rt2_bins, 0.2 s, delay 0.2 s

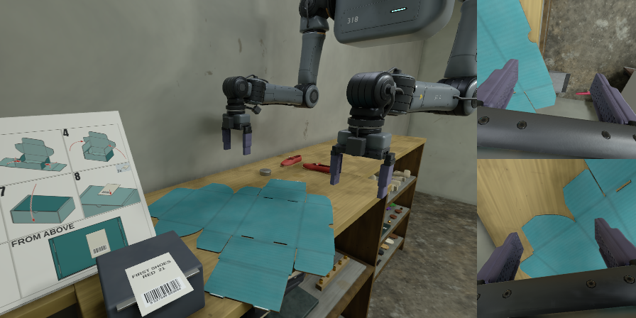R 434 -283 150, 0 0 -100, 0 100 0, 94. L 442 140 137, 0 0 -100, 0 100 0, 94. Base. Camera 983 338 349, -64 -72 -28, -74 67 -1

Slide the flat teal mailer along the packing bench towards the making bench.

0 111 143 124 128 128 146 109 142 126 126 126 125 114 109 128 128 128
